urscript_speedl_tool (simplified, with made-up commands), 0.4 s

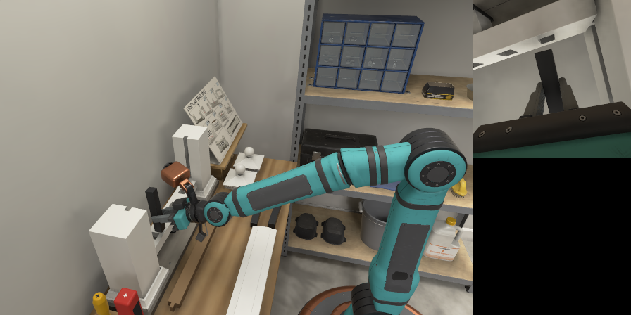R -259 705 747, -91 33 24, -27 -8 -96, 26. Base. Camera 1637, -1 54 84, 100 1 0

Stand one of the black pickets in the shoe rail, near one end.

speedl(in_tool([0.035, 0.011, 0.028, 0.01, -0.07, -0.05]), a=5)
rq_move(255)
set_base([0.000, 0.000, 0.000])
